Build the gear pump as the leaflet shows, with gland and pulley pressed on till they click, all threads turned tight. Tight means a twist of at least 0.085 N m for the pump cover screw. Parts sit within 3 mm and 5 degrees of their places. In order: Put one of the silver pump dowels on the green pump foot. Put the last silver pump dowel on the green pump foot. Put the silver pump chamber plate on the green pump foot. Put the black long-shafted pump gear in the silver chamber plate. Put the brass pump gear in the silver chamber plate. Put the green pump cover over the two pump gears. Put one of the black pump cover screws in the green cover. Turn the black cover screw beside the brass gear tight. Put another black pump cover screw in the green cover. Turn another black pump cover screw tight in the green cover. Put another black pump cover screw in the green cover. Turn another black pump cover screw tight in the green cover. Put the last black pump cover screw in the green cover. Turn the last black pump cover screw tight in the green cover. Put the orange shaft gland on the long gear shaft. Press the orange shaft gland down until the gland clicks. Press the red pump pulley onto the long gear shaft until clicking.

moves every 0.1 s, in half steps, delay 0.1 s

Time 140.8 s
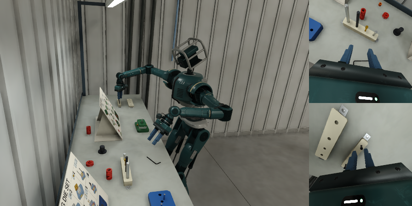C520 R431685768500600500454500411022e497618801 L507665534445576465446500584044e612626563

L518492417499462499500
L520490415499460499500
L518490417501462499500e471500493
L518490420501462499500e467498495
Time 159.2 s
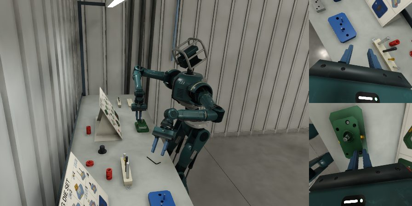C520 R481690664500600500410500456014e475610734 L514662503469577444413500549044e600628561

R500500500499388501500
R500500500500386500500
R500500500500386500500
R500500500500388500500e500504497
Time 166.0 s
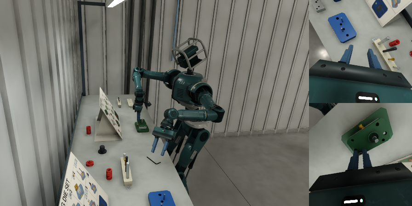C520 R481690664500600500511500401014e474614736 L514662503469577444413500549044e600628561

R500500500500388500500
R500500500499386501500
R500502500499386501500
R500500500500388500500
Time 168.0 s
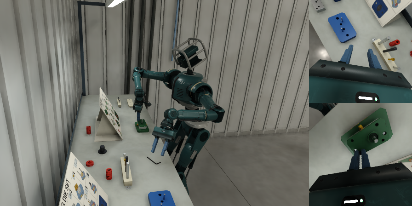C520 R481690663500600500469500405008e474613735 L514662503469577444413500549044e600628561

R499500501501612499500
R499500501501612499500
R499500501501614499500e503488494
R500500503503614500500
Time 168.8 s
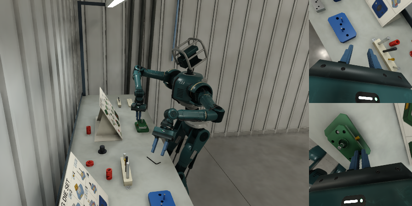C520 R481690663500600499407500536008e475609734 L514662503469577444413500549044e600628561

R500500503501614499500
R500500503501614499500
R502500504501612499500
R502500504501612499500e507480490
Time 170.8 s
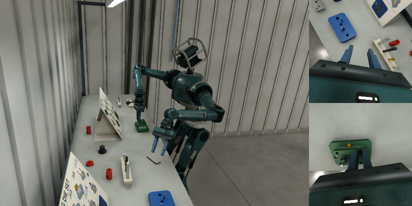C520 R481690664500600500444500583014e476607733 L514662503469577444413500549044e600628561

R500500500499386501500
R500500500499386501500
R500500500500388500500
R500500500500388500500
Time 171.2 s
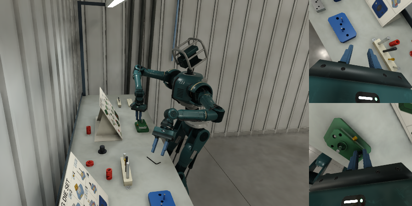C520 R481690664500600500401500516014e475610734 L514662503469577444413500549044e600628561

R500500500500388500500e499508501
R500500500499386501500
R500500500499386501500
R500500500500388500500
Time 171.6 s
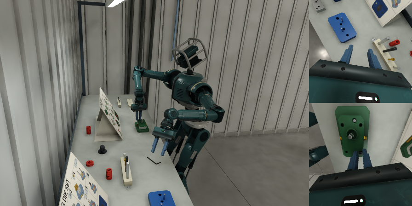C520 R481690664500600500421500439014e475612735 L514662503469577444413500549044e600628561

R500500500500388500500
R500500500500386500500e499506501
R500500500500386500500
R500500500500388500500
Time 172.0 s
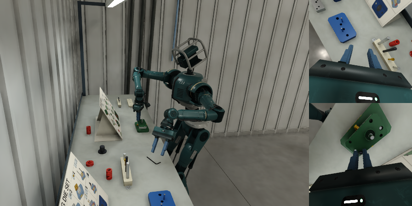C520 R481690664500600500490500400014e474614735 L514661503469577444413500549044e600628561

R500500500499388501500
R500500500499388501500
R500500500499386501500e500502500
R500500500500386500500
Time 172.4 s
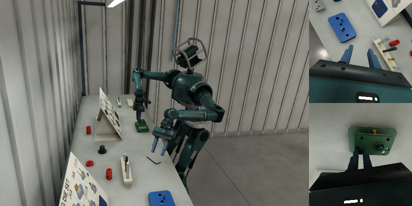C520 R481690664500600500565500424014e474615736 L514662503469577444413500549044e600628561

R500500500500386500500
R500500500500394500500
R500500500499432501500
hold
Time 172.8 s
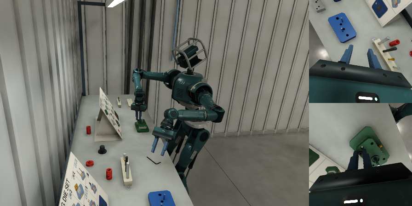C520 R481690664500600500599500484014e474617737 L514662503469577444413500549044e600628561

hold
hold
R500500500501544499486
R500500500501590499500e501492496
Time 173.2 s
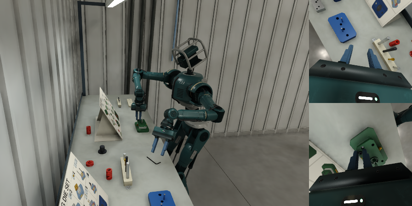C520 R481690664500600500597500475010e474617737 L514662503469577444413500549044e600628561

R500500500500612500500
R500500500500612500500
R500500500501614499500e501490499
R500500500501614499500
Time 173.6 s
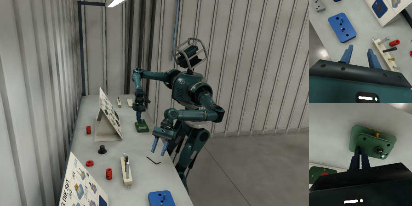C520 R481690664500600500557500418008e474615736 L514662503469577444413500549044e600628561

R500500500501612499500
R499500501500612500500
R499500501500614500500e503488494
R499500501501614499500
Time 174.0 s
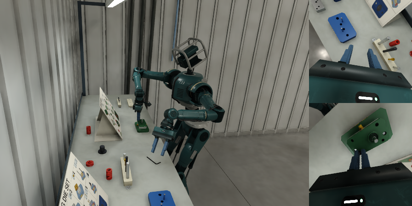C520 R481690663500600500470500405008e474613735 L514662503469577444413500549044e600628561

R499500501501612499500
R499500501501612499500
R499500501500612500500
R500500503500614500500e504484493
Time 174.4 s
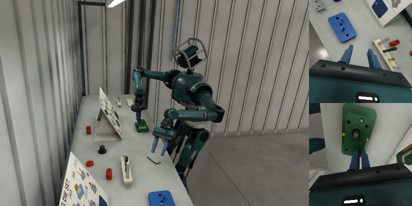C520 R481690663500600499410500456008e475612735 L514662503469577444413500549044e600628561

R500500503501614499500
R500500503501612499500
R500500503501612499500
R500500503501612499500
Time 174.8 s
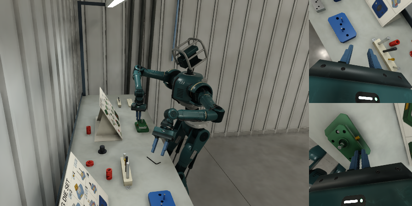C520 R481690663500600499403500526008e475609734 L514662503469577444413500549044e600628561

R500500503501612499500e505482491
R500500503501614499500
R500500503501614499500
R500500503501614499500
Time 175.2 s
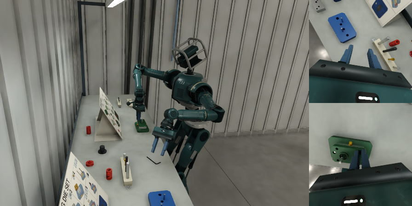C520 R481690663500600499461501592008e476606733 L514662503469577444413500549044e600628561

R500500503501614499500
R499500501501614499500
R499500501501614499500e508480488
R500500503501606499500
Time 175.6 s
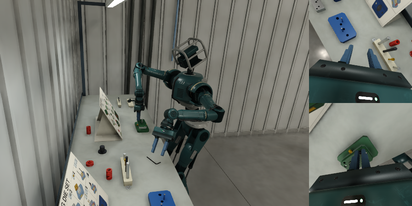C520 R481690663500600499541501591008e477603731 L514662503469577444413500549044e600628561

R500500503501568499500
R500500503501528499500
hold
hold
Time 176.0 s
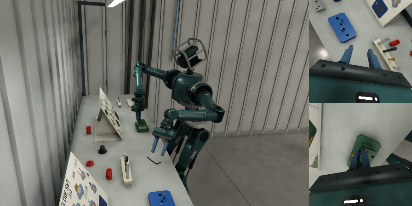C520 R481690663500600499566500575008e478601731 L514662503469577444413500549044e600628561

R500500503501546501500
R500500503501586501500
R501502501501568499500
R501500501501528499500
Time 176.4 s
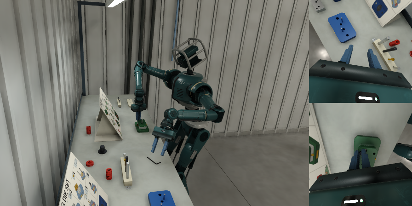C520 R481690664500600500589500546009e479600730 L514662503469577444413500549044e600628561

hold
R501500501500500500500
hold
hold
R500500500500498500510
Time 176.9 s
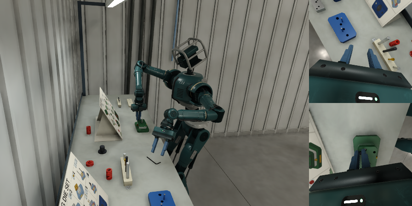C520 R481690664500600500591500541008e479599730 L514662503469577444413500549044e600628561

R500500500500498500505
hold
R500500500
R500498500
R500494500
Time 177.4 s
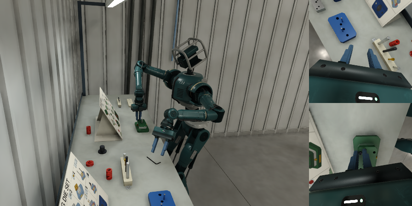C520 R481690664500600500591500542013e479599730 L514662503469577444413500549044e600628561

R500484500
R500474500
R494462513500492500500
R481454539500478500500
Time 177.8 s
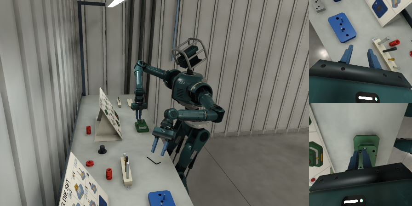C520 R481686664500600500591500542013e479597732 L514662503469577444413500549044e600628561

R470458567500466500500
R462470584500462500500
R458482589500460500500
R457488590500460500500
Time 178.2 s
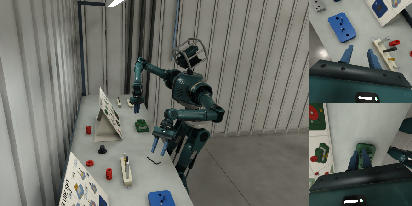C520 R474678678500600499578500563013e479595750 L514662503469577444413500549044e600628561

R458490591500460500509e513504587
R458492591501460501500
R459492590501460501500
R458494591501460501500
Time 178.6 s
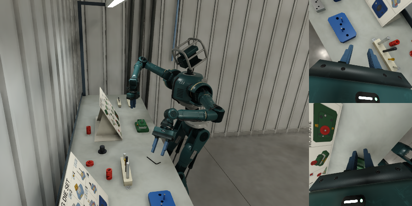C520 R466676695500600499560501580022e481596764 L514662503469577444413500549044e600628561

R455494592500460500500e523538582
R455496592500460500500e524542575
R455498592501460501500
R458498591501460501500
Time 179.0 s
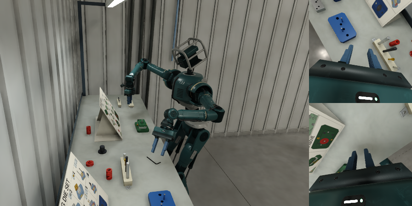C520 R456675717500600499531501595022e488604785 L514661503469577444413500549044e600628561

R458500591501460501500
R455502592501460501500
R455504592501460501500
R457504590500460500500
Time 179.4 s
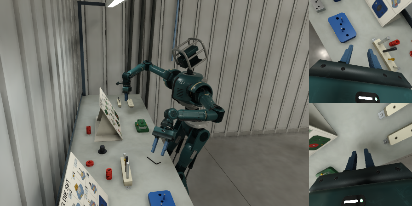C520 R447675736500600500502500600022e494610796 L514662503469577444413500549044e600628561

R457506590500460500500
R457508593501460501500
R457510593501460501500
R457510593501460501500
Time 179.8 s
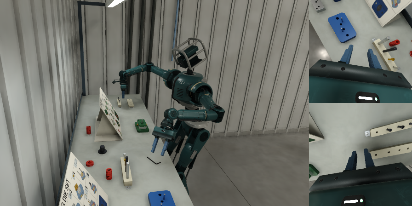C520 R439676753500600499477501597022e498613800 L514662503469577444413500549044e600628561

R458514589501460501500
R460522583501462501500
R469528564501468501500
R481528539501478501500
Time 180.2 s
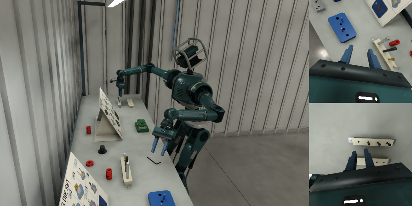C520 R430680773500600499449501586022e499616802 L514662503469577444413500549044e600628561

R492520517500462500500
R497510506500424500500
R500502500501420501500
R499500499501456501500
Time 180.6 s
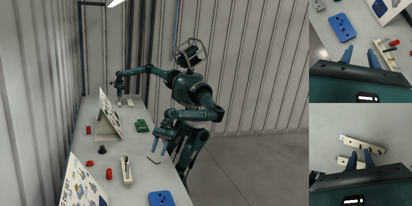C520 R428684777500600499420500560022e499618802 L514662503469577444413500549044e600628561

R499500499500488500500
R500500500
hold
hold
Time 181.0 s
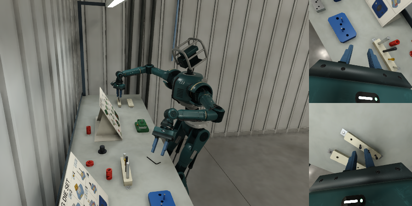C520 R428684777500600500414500551022e499618802 L514662503469577444413500549044e600628561

hold
R500510500
R499522499
R499536499
R500540497
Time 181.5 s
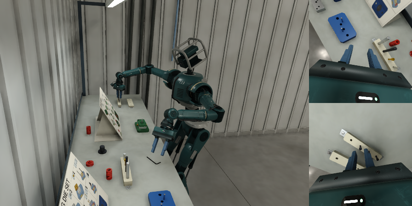C520 R428688777500600500414500551022e498619801 L514662503469577444413500549044e600628561

R501534499
R500520500
R500510500
hold
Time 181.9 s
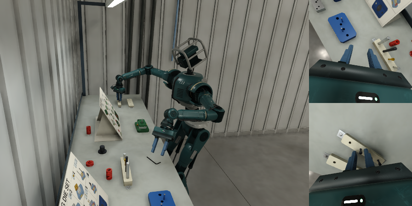C520 R428693777500600500414500551022e497620801 L514662503469577444413500549044e600628561

R500500500
R500500500500500500478
hold
hold
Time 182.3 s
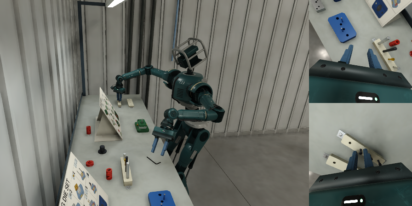C520 R428693777500600500414500551010e497620801 L514662503469577444413500549044e600628561

hold
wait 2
R500490500
R500480500e500490500
R500468500e501488501
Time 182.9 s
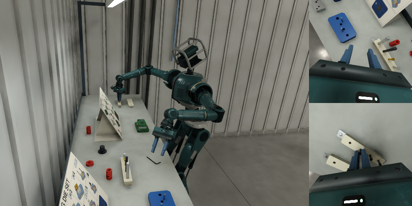C520 R428693777500600500414500551009e497620801 L514662503469577444413500549044e600628561

R503458497500498500500e509486505
R517450478500486500500
R534448453500474500500
R547456430501466499500
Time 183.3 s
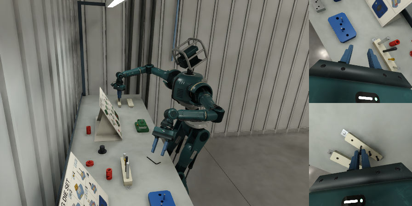C520 R430683773500600500411500545009e500617803 L514662503469577444413500549044e600628561

R555468415501464499500
R557476406499462499500
R557480404499462499500
R556482402499460499500e483482482
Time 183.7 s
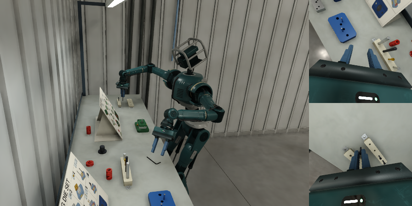C520 R440677758500600500403500524009e500616803 L514662503469577444413500549044e600628561

R554484404500462500500e476476473
R556486402499462499500
R557488404499462499500
R556488405499462499500
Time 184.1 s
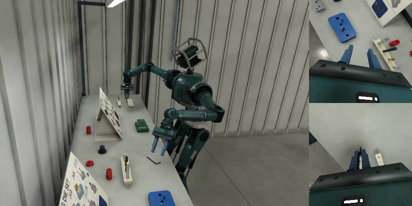C520 R453673736500600500400500492009e494611796 L514662503469577444413500549044e600628561

R557488404499462499500
R557488404499462499500e463472442
R559490405500462500500e463470434
R557490406500462500500e464474430
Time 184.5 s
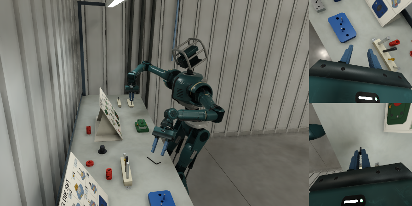C520 R465670715500600500406500465009e487605784 L514662503469577444413500549044e600628561

R559492408499462499500e466478424
R557494406499460499500e469478418
R559494405499462499500
R557496404500462500500
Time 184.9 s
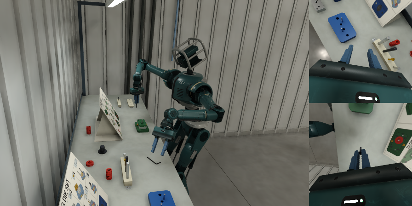C520 R477669696500600500420500440009e480601767 L514662503469577444413500549044e600628561

R554498404500462500500
R549502401497462500500
R544504400497462500500e494498393
R538510397500462500500e500502392
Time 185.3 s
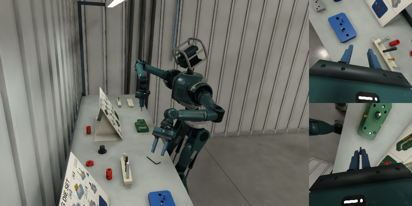C520 R489669675500600500439500420009e477600745 L514662503469577444413500549044e600628561

R533516398500462500500e506510392
R523526405499464499500
R511532419497468500500
R503532446499478501500
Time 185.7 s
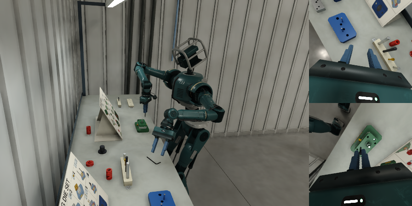C520 R495673654501600501463501407009e479604724 L514662503469577444413500549044e600628561

R500528473499486501500
R498516490
R499506499
hold
